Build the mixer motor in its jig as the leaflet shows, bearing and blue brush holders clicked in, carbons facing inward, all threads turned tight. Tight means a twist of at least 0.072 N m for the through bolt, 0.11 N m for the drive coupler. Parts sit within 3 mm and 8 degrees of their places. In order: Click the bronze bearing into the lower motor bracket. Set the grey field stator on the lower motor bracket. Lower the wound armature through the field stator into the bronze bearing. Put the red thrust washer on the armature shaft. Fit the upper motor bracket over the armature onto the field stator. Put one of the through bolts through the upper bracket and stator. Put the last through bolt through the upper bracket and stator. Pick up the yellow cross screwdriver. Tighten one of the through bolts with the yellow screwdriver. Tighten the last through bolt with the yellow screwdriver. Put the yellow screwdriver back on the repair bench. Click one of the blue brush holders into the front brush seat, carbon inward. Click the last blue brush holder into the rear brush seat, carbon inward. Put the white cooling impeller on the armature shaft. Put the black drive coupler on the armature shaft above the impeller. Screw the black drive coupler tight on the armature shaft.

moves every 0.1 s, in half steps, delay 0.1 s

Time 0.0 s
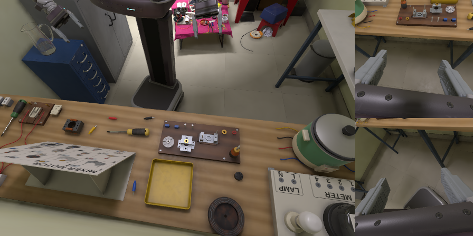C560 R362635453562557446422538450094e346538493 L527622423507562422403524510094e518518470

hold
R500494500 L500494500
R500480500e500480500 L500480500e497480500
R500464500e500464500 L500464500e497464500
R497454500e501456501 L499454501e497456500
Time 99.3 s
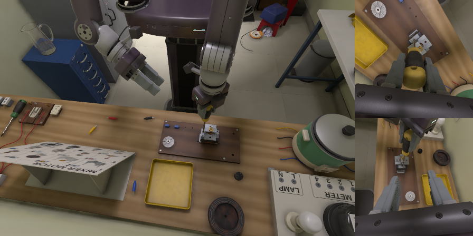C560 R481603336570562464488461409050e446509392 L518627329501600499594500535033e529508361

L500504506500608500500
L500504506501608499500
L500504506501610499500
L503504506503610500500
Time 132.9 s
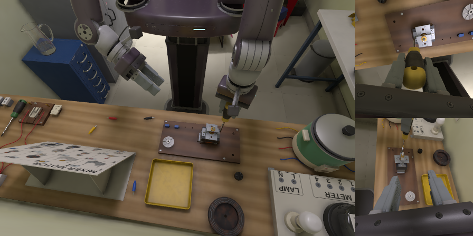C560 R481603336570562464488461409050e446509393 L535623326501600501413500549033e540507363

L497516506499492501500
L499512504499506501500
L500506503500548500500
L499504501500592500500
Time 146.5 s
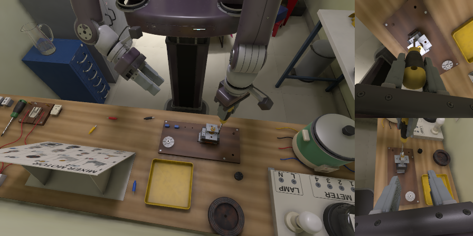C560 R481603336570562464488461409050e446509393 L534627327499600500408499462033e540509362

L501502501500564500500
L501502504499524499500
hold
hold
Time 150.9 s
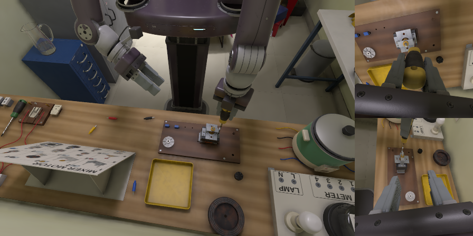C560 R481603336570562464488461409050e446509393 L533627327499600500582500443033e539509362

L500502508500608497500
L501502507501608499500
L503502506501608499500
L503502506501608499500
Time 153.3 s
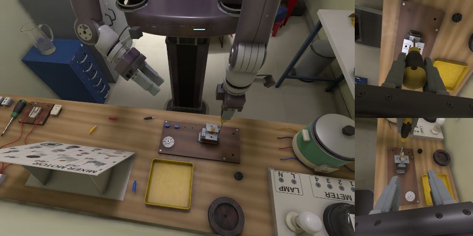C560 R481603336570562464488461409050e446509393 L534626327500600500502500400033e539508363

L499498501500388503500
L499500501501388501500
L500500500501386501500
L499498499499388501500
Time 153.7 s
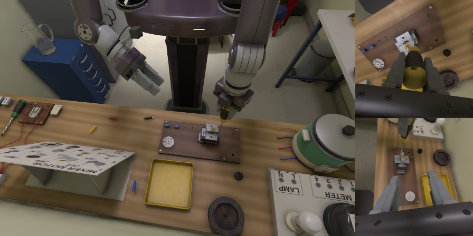C560 R481603336570562464488461409050e447509393 L533626327500600501584500445033e539508362

L499498499499388501500
L499498501500388503500
L499498501500388503500
L500498500500388503500
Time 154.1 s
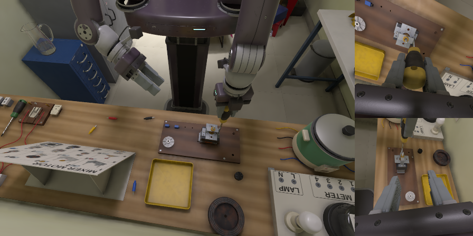C560 R481603336570562464488461409050e447509393 L533626327501600500596499528033e539508362

L500498500500388503500
L500498500500388503500
L500498500497388503500
L501498501497386503500
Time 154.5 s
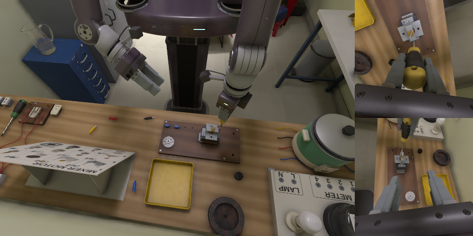C560 R481603336570562464488461409050e446509393 L534626326500600500541500591033e539509362

L500498503500388503500
L500498503500396503500
L500502503499436501500
L500506503500486500500
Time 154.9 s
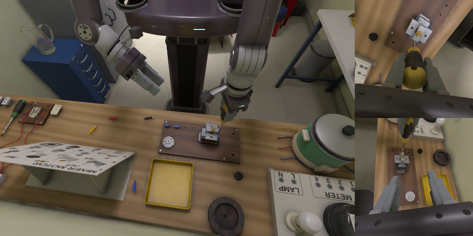C560 R481603336570562464488461409050e446509393 L534626326500600500472500596033e539509362

L499506501500542500500
L499502501500586500500
L499502501500604500500
L497502503500608500500
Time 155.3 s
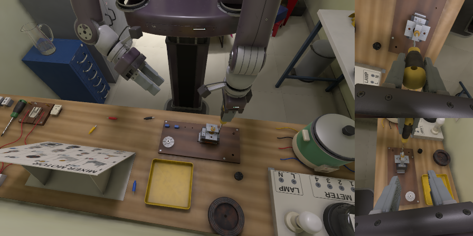C560 R481603336570562464488461409050e446509393 L534627326500600500514500599032e539509361

L497502503500610500500
L497502503500608500500
L497502506500608500500
L497502506500608500500
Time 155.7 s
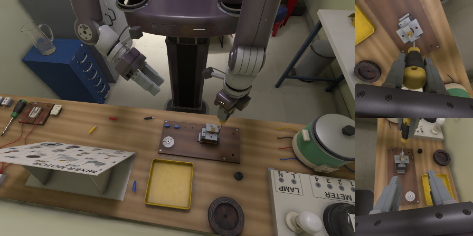C560 R481603336570562464488461409050e446509393 L534627326500600500587500549032e539509361

L497502506500608500500
L497502506500610500500
L498502507500608500500
L498502507501608499500
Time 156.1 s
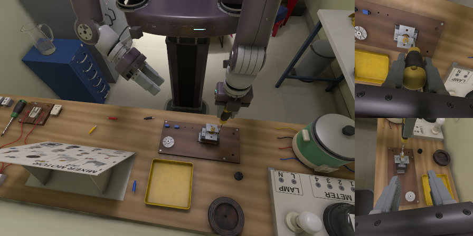C560 R481603336570562464488461409050e446509393 L534627327499600499595500470032e539509362

L498502507501608499500
L498502507500610497500
L500502508500608497500
L501502507501608499500
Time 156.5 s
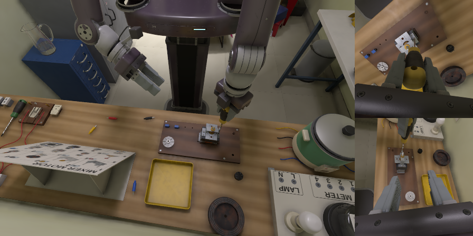C560 R481603336570562464488461409050e446509393 L533627327500600500543500410033e539509362

L501502504501608499500
L501502504501608499500
L503502506500608500500
L504502504500608500500
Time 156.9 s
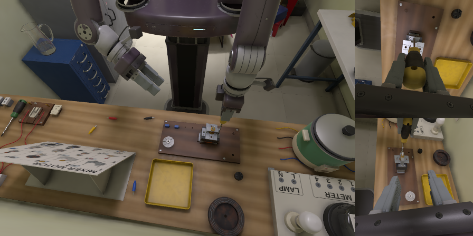C560 R481603336570562464488461409050e446509393 L534627327499600500464500407033e539509362

L503502503500608497500
L501502501500608497500
L501502501500608497500
L503502503499600499500
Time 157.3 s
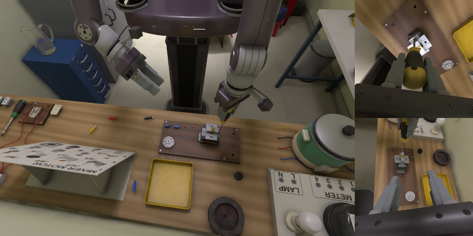C560 R481603336570562464488461409050e446509393 L534627327499600500411500454032e540509362

L503502503499562499500
L501502501499522499500
hold
L501502501500502500500
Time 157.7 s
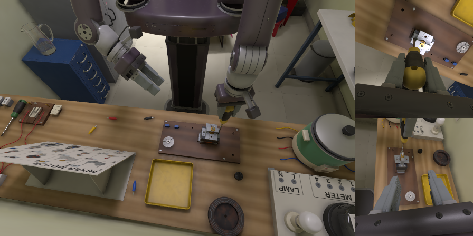C560 R481603336570562464488461409050e446509393 L534627327499600500401500489032e540509361

hold
hold
L501496504499484499500
L501492504499460499500
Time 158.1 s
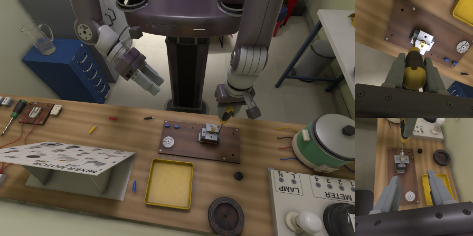C560 R481603336570562464488461409050e446509393 L534627327499600500401499484032e540509362

L500490503500430500500
L499494504500404500500
L499498504500390500500
L499498504501386501500
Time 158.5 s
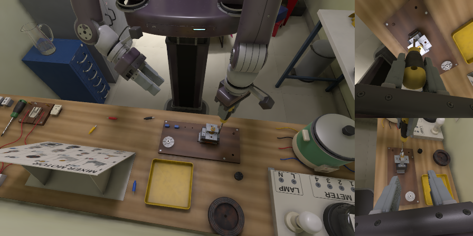C560 R481603336570562464488461409050e447509393 L534626327500600500425500434032e540508362

L497498503501388501500
L499498501500388500500
L499498501500388500500
L499498501499388501500
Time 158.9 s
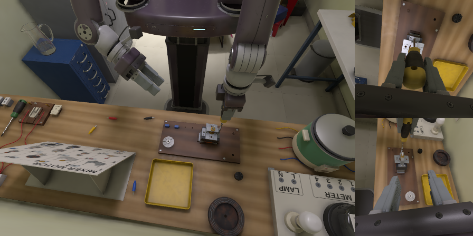C560 R481603336570562464488461409050e446509393 L534626327500600500513500401032e539508362

L499498501499388501500
L499498501501388501500
L497498500501388501500
L499498499499388501500
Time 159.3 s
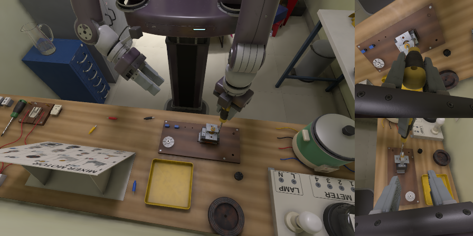C560 R481603336570562464488461409050e447509393 L533626327501600501584500445032e539508362

L500498500499388501500
L499498501500388503500
L500498500500388503500
L500498500500388503500
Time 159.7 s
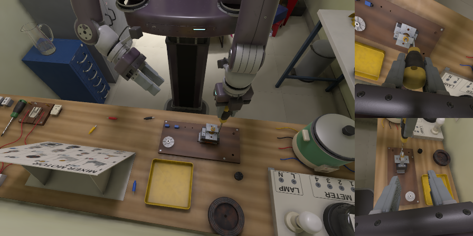C560 R481603336570562464488461409050e446509393 L533626327501600500599499517032e539508362

L500498500499386504500
L500498500497388503500
L500498500500388503500
L501498501500388503500
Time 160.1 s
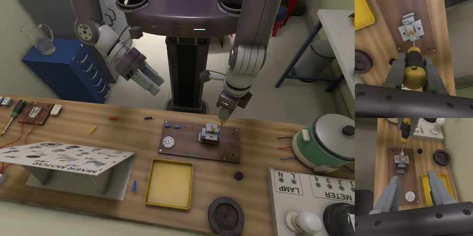C560 R481603336570562464488461409050e446509393 L534626326500600500541499591032e539509362

L501498501500388503500
L500500503500396503500
L500504503500436500500
L499508504500486500500
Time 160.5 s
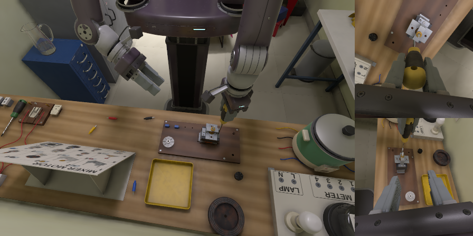C560 R481603336570562464488461409050e446509393 L534626326500600500475500597032e540509362

L499504501500542500500
L499502501499586501500
L497502503499606501500
L497502503500610500500
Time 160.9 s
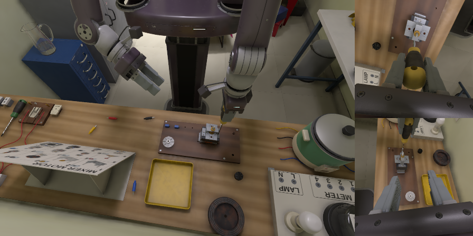C560 R481603337570562464488461409050e446509393 L534627326500600500514500599032e539509361

L497502503500608500500
L497502503500608500500
L496502504500608500500
L497502506500608500500
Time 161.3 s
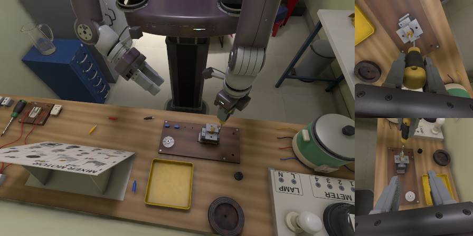C560 R481603336570562464488461409050e446509393 L534627326500600500587500549032e539509361

L497502506500610500500
L498502507500610500500
L498502507500608500500
L498502507500608497500
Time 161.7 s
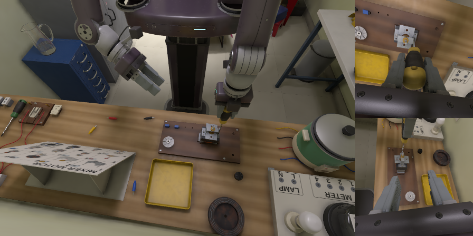C560 R481603336570562464488461409050e446509393 L534627327499600500598501480032e539509362

L498502507500608497500
L498502507500608497500
L501502507500608497500
L501502507501610499500
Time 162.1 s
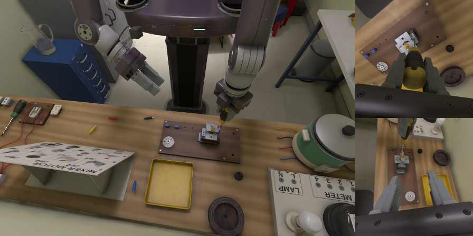C560 R481603336570562464488461409050e446509393 L533627327500600499544500410032e539509362

L503502506501610499500
L503502506500608497500
L503502506500608497500
L503502503500608497500
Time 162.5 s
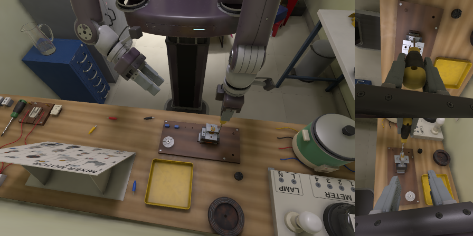C560 R481603336570562464488461409050e446509393 L534627327499600499464499407032e539509362

L503502503501608499500
L504502501500608497500
L503502503500608497500
L503502503499600499500
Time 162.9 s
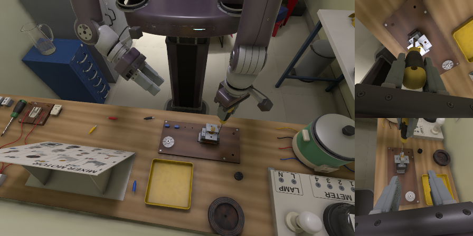C560 R481603336570562464488461409050e446509393 L534627327499600500412499453032e540509362

L501502501499564499500
hold
hold
L503502503500502500500
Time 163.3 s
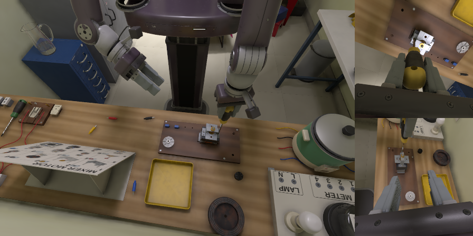C560 R481603336570562464488461409050e446509393 L534627327499600500401499489032e540509361

hold
hold
L500496503499484499500
L500490503499460499500
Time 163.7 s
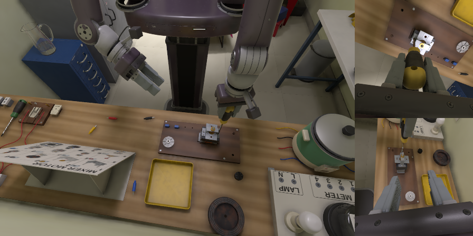C560 R481603336570562464488461409050e446509393 L534627327499600500401499484032e540509362

L500490503500430500500
L500494506501402501500
L499498504501390501500
L499498504500390500500
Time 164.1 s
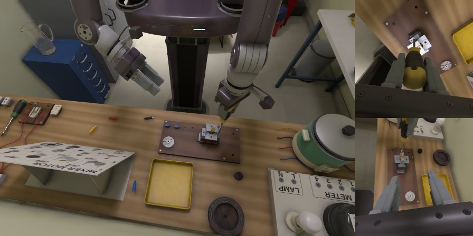C560 R481603336570562464488461409050e447509393 L534626327499600500433500425032e540508362

L497498503500390500500
L497498503500388500500
L499498501501386501500
L499498501500386503500
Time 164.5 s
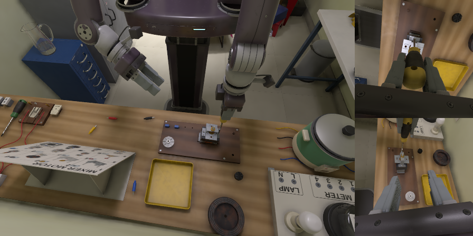C560 R481603336570562464488461409050e446509393 L533626327500600500513500401032e539508362

L499500501499388501500
L499498501500388500500
L500498500501390501500
L499498499500388503500
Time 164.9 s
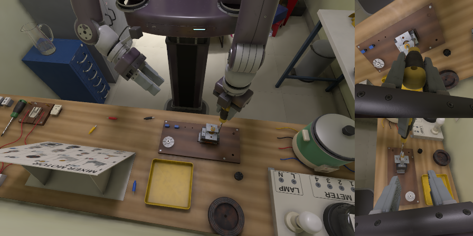C560 R481603336570562464488461409050e447509393 L533626327500600500577500436032e539508362

L499498499500386503500
L500498500500388503500
L500498500500388503500
L499498501499388501500
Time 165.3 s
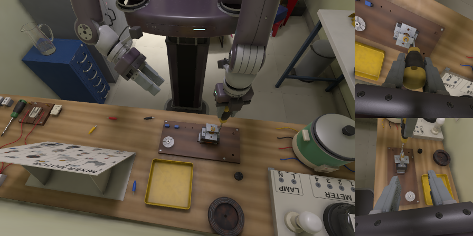C560 R481603336570562464488461409050e446509393 L533626327500600501596500527032e539509362

L500498500499386501500
L500498500500388503500
L500498500499388504500
L501498501497388503500
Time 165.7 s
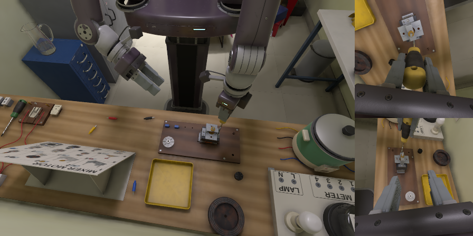C560 R481603336570562464488461409050e446509393 L534626326500600501551499586032e539509362

L500498503500388503500
L500500503500396503500
L500504503500436503500
L500508503500486500500
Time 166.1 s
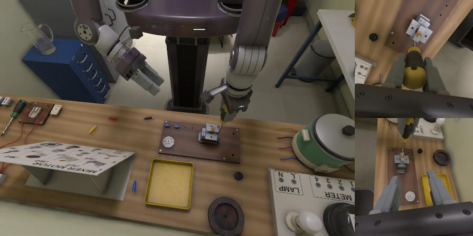C560 R481603336570562464488461409050e446509393 L534627326500600500473500596032e539509361

L499506501500544500500
L496504501500590500500
L497504503500608500500
L497504503499614501500
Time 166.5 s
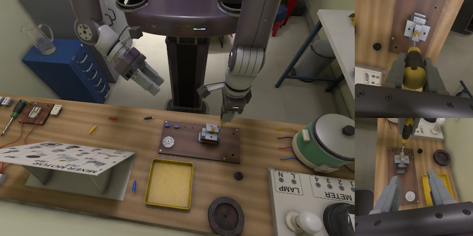C560 R481603336570562464488461409050e446509392 L534627326501600500526500597032e539509361

L497504503499614501500
L496504504500614500500
L496504504500614500500
L497504506500614500500
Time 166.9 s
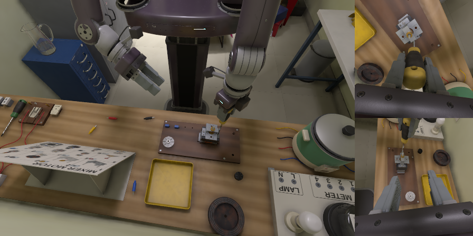C560 R481603336570562464488461409050e446509393 L534627326500600500585500553032e539509361

L497504506500614500500
L496504507500614500500
L497504508499614499500
L497504508499614499500
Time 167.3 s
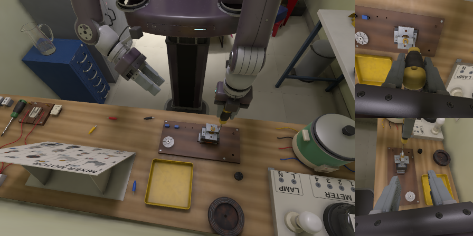C560 R481603336570562464488461409050e446509393 L533627327499600500592500460032e539509362

L498506507500614497500
L498506507500614497500
L500506506500614497500
L501504507500614497500
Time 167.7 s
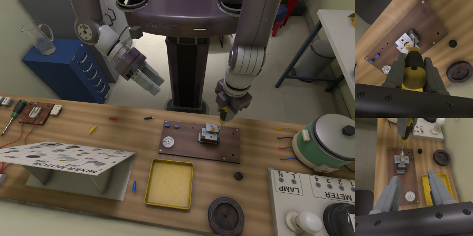C560 R481603336570562464488461409050e446509393 L533627327499600500530500405032e539509362

L501504507499614499500
L503504506500608497500
L501504504501568499500
hold
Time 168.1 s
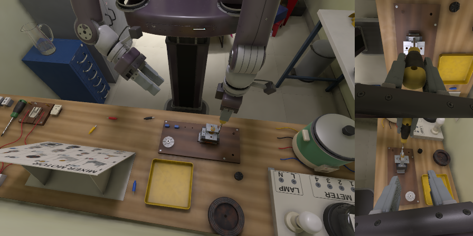C560 R481603336570562464488461409050e446509393 L534627327499600499462499407032e539509362

hold
hold
L500502506500482500500
L500498506500462500500
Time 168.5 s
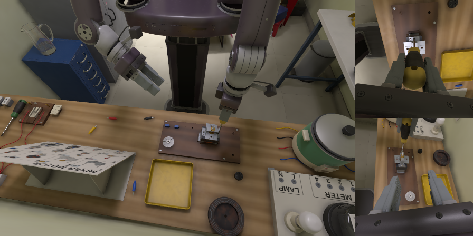C560 R481603336570562464488461409050e446509393 L534627327499600499467499406032e539509362

L500492503503472500500
L501484501503490500500
L501484504500496500500
hold
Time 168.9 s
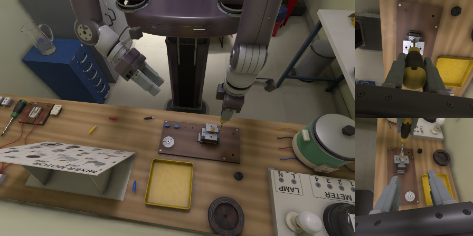C560 R481603336570562464488461409050e447509393 L534625327499600500480500402032e540508363

hold
hold
hold
hold
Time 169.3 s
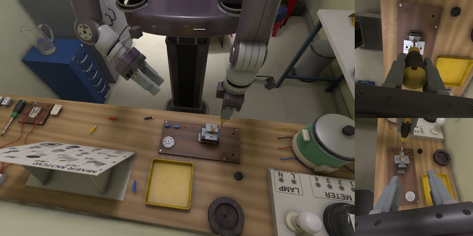C560 R481603336570562464488461409050e446509393 L534625327499600500479500402032e539508363

R510498502503500506500 L501470504
R521496502506500509500 L501444510500496500500
R545490501503498506500 L498444530500480506500
R564486497499496499500 L492460544500460514500
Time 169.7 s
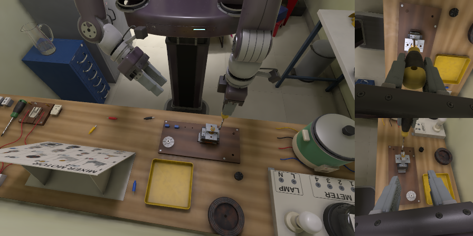C560 R484603336568565466489463408050e448508393 L534618329499600500483499401032e540504367

R559486495497496494500e523496486 L487474535502440523500e509484524
R541488496496498493500 L480482519504426527500
R520494498497498494500 L477488508507418524500
L476488507510416521500
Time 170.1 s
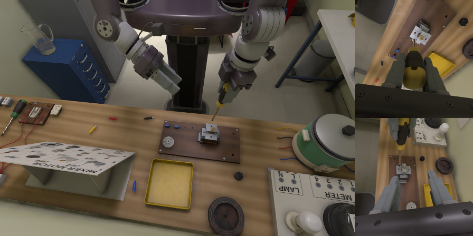C560 R496601335571562467490462408050e454507391 L530613335482598496539504408032e544497375

L476486507510416521500
L477488508511416520500
R500498503 L479488507515418524500
L477488502518422527500
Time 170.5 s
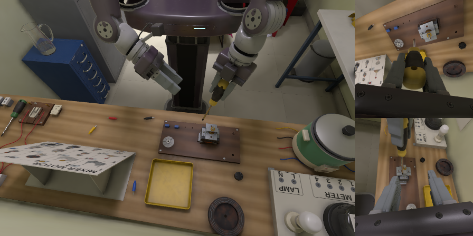C560 R496600335571562467490461408050e454507391 L524610336471595490585521451032e544496378

L477488502521424530500
L477488502524424530500
R500498503 L476488504526426533500
L476488504528426534500
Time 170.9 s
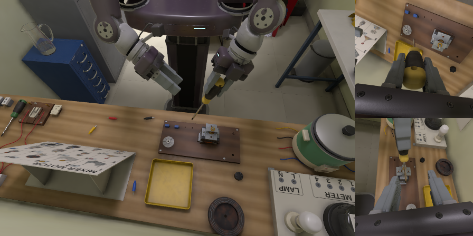C560 R496600335571562467491462408050e454507391 L519608336457589486589545511032e546496379

L479488504530428534500
L479488504533430535500
L476488504538434536500
L476486504539436537500
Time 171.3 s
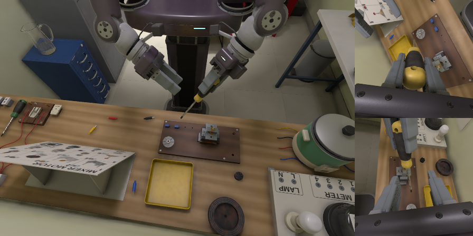C560 R496600335571562467491461408050e454507391 L515606336446582481560554560032e547496379

L480488502538442533500
L484488501533452529500
L487492496524468522500
L490494487512482513500
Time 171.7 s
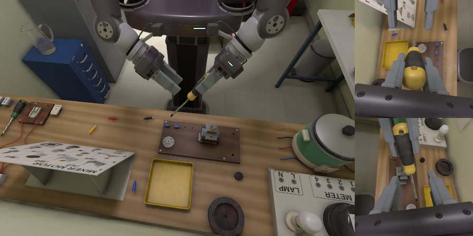C560 R496600335571562467490461408050e454507391 L510604336435573478514540590032e548497375

L495496489506492506500
hold
hold
hold
